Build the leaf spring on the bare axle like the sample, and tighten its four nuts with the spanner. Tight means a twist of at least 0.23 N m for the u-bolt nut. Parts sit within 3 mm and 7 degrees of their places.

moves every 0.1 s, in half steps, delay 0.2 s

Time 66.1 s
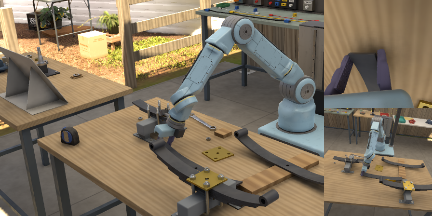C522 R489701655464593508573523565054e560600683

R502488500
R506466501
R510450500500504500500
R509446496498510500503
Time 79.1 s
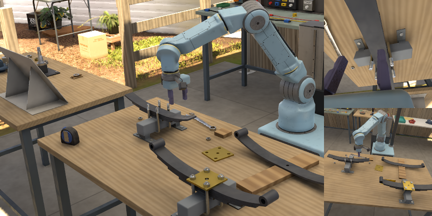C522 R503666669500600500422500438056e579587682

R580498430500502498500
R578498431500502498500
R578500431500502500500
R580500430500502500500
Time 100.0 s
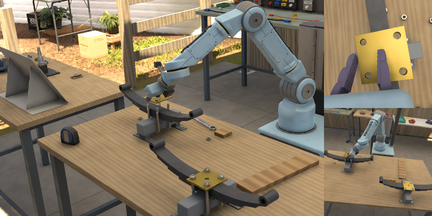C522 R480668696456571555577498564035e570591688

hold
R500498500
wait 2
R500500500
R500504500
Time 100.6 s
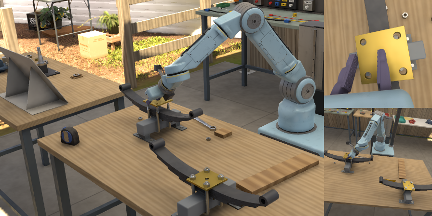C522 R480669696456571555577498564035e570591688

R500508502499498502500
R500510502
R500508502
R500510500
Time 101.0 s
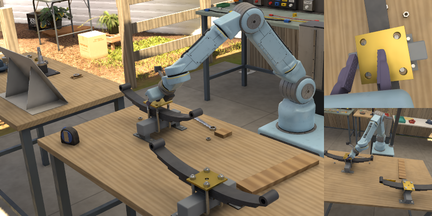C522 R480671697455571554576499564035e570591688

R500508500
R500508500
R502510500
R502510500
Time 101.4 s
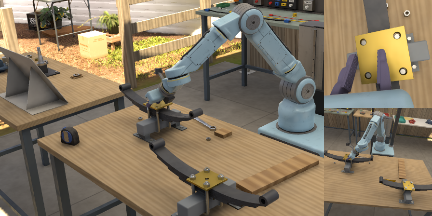C522 R480673697455571554577499564035e569592687

R500508498
R500508500
R500506500
hold
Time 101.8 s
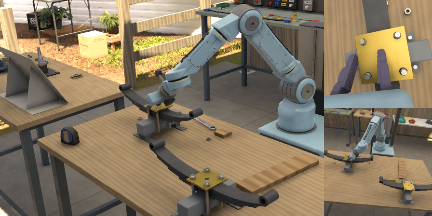C522 R480675697455571554577499564035e568593687

R502500500
hold
hold
R500498500
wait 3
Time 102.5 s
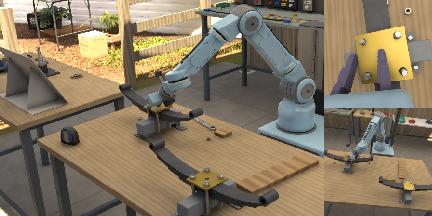C522 R480676697455571554577499564035e568593687

R500500500500500500510
R500500500500500500509
hold
hold
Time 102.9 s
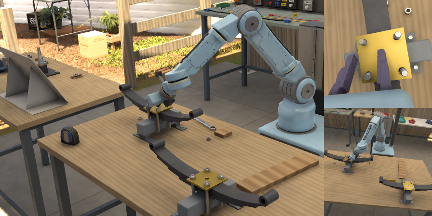C522 R480676697455571554577499564046e568593687

R502494500
R502478500
R502464500
R505454497498502500500
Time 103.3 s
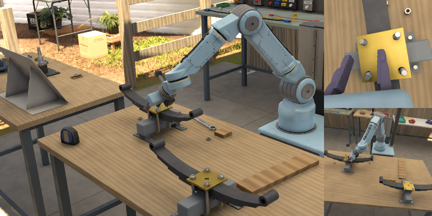C522 R480673696455571554577499564045e569592687

R507456503494506499481
R504472519487516497500
R503492547473530492500
R503508573458544487500
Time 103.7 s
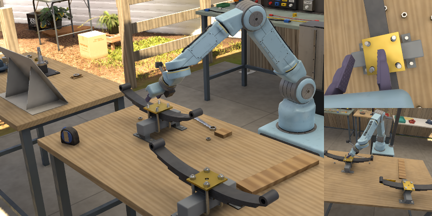C522 R481665699461576552582503557026e571589691

R503516594447556485500
R501520604441564485500
R502524598443562486500
R501534584450554487500
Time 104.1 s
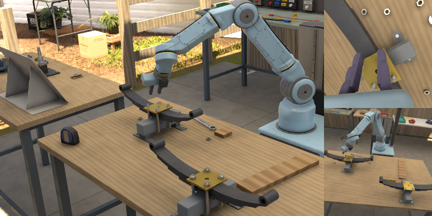C522 R482669719488595529599508515026e565590706

R499550568458544489500
R499566549470532493500
R501574533480522494500
R500578516489512496500
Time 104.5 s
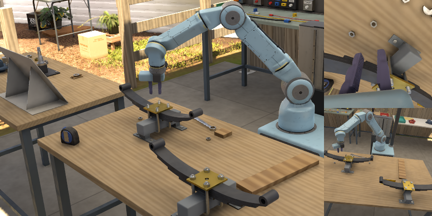C522 R482680732499600503599501483026e558595721

R499568506
R500548502
R502530500
R500514500
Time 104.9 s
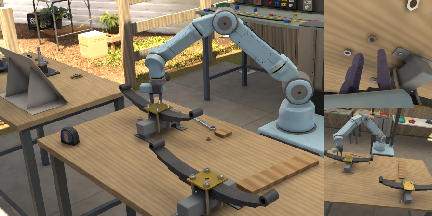C522 R482693734501600500598499480026e552601725

hold
hold
hold
R500514498
R498530499
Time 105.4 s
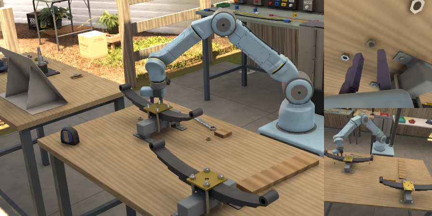C522 R482694734500600500598500480026e552601725

R498538499
R498534499
R498528499
R496520499
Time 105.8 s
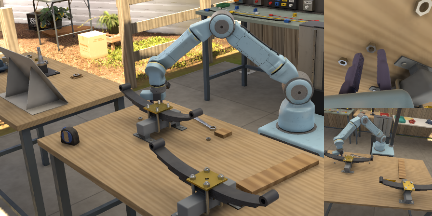C522 R482701734501600500598500480026e549605725

R496510501
hold
hold
R500500500500498500474
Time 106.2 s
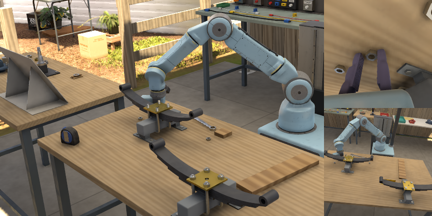C522 R481704734500600500598500480026e548606725

hold
hold
hold
hold
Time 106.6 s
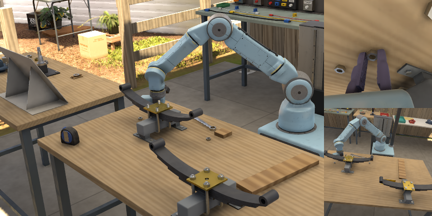C522 R481704734500600500598500481016e548606726

hold
R500496500
R500482500
R502466500
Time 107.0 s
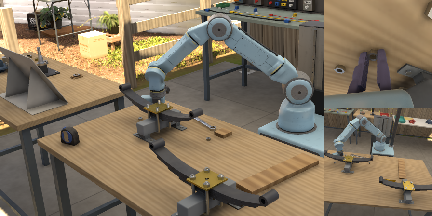C522 R481704734500600500598500481016e548606726

R502464500
R500472500
R498486500
hold
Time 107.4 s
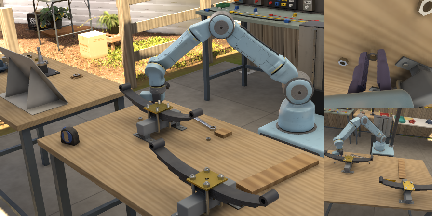C522 R481697734500600500598500481016e550603725

R500500500
hold
R500496500
R500478498
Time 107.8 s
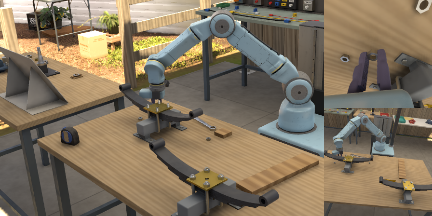C522 R481697734500600500598500481016e550603725

R501456496
R503438485500498500500
R504426472500496500500
R506428455500492500500
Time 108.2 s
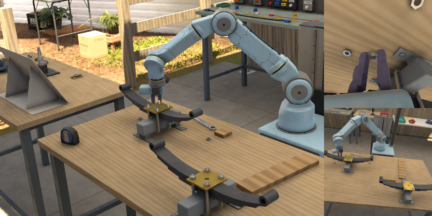C522 R481688732500600500598500482016e554600724

R509438440500490500500
R512450426500488500500
R512458419500488500500
R511468424498488500500
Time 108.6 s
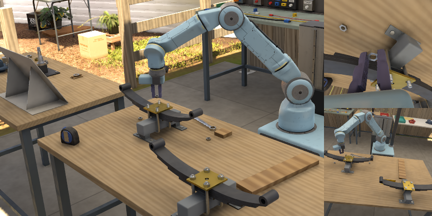C522 R483673717500600500599500490016e559594718

R509478440498490500500
R506494464500494500500
R502508483
R501510494
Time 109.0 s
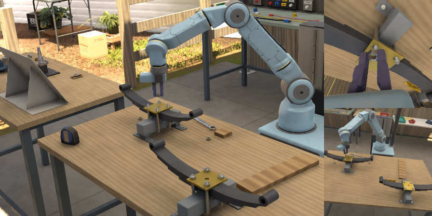C522 R485670707500600500600500496016e562592713

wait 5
R498500500
R498502500
hold
hold
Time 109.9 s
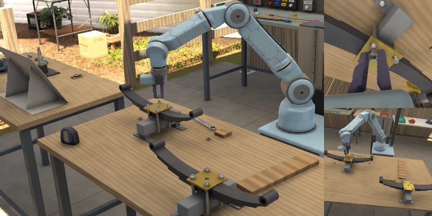C522 R485671706500600500600500496016e562592713

hold
R500508500
R500514500
R500516500
R500514500
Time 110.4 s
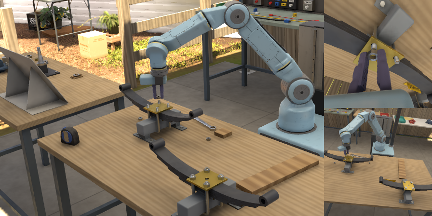C522 R485672706500600500600500496016e561593713

R500512500
R500510500
R500506500
hold
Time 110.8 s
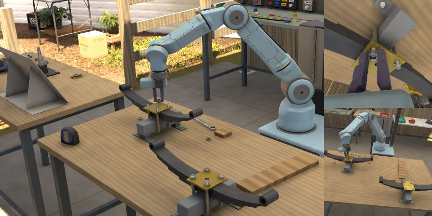C522 R485675706500600500600500496016e560593713

hold
R500504498500526500500
R499504496500554500500
R499504496500582500500
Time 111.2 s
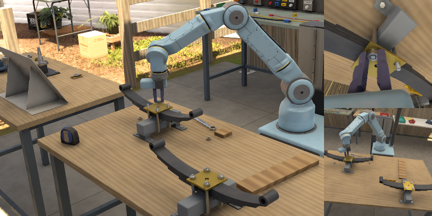C522 R485675706500600500599500488016e560593712

R497504495500604500500
R497504495500612500500
R495504495498612500500
R495504497498614500500
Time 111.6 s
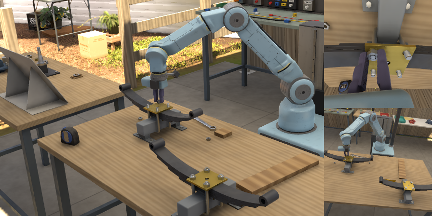C522 R484675705500600500568500427016e560594706

R493504497498614499500
R494504499498614499500
R494504501500614498500
R494504501500614498500
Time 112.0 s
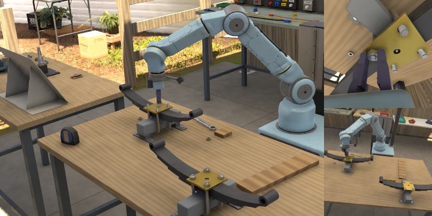C522 R483675704500600500490500400016e559596699

R495504503498614500500
R497504505498614500500
R497504505498614499500e493520461
R499504506498616499500
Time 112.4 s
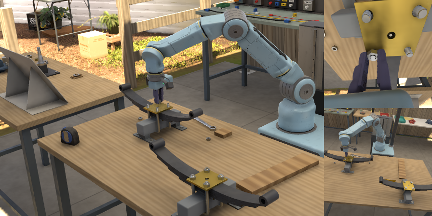C522 R481675705500600501419500441016e558599692

R499506506498612500500
R501506506498614500500
R503506505498614500500
R505506505498614500500
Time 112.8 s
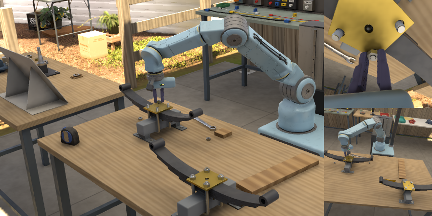C522 R481675707500600500405500532016e557603684

R507506504498614500500
R507506503500614500500
R509506502500614500500
R508506500500614500500e492542455
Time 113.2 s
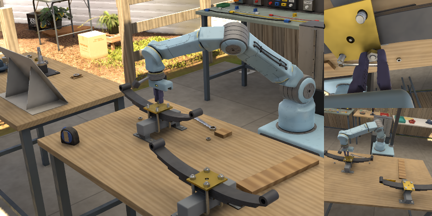C522 R482675708500600500452500588016e555609676

R508506498500612500500e492546455
R508506498500594500500e491542463
R505506497500572500500
R503506497500544500500
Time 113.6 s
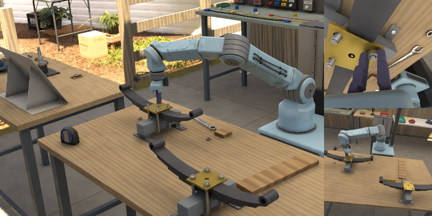C522 R483675708500600500528500596016e554617668

hold
hold
R500500500
hold
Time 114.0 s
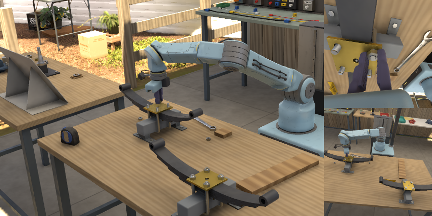C522 R484675708500600500546500589016e553619666

hold
hold
R500500500500500500510
R500500500500500500509
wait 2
R500500500500498500500
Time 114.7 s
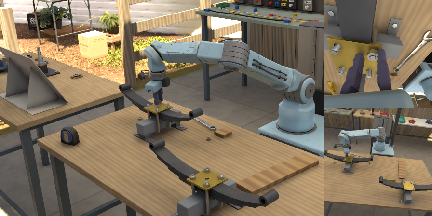C522 R484675708500600500546500589025e553619666

R499502502500480500500
R499502506500454500500
R496502507500426500500
R493500504500404500500
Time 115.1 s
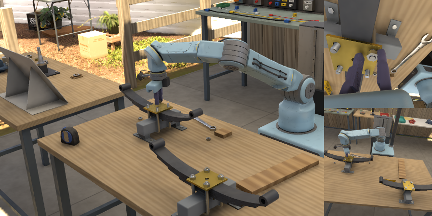C522 R484675709500600500530500595025e554617667

R489498498500392500500
R489498496500390500500
R488500494500392500500
R490500492500390500500
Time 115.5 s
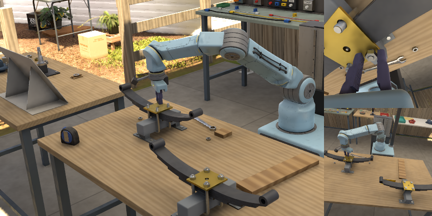C522 R481676709500600500447500585025e555609676

R494498491500390500500
R496498491500390500500
R497500488500390500500
R499500488500390500500
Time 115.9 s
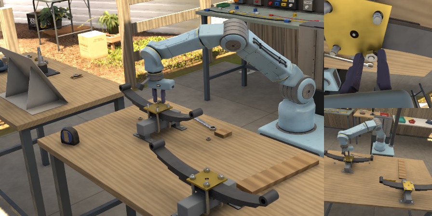C522 R480675707500600500402500518025e556604684

R502500489500390500500
R504500491502390500500
R506500492502392500500
R508500492500390500500
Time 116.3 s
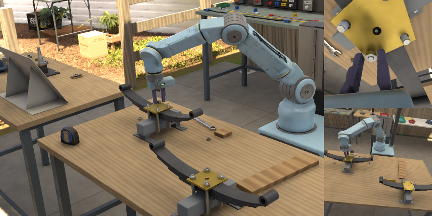C522 R481676705500600500421500439025e557600692

R509498494500392500500
R509500496502392500500
R512500497502392500500
R513500501500392500500
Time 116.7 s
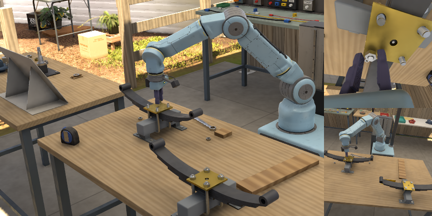C522 R483676703500600500491500400025e559596699

R511498504500390500500
R510500506500388500500
R508500506500390500500
R506500509500390500500
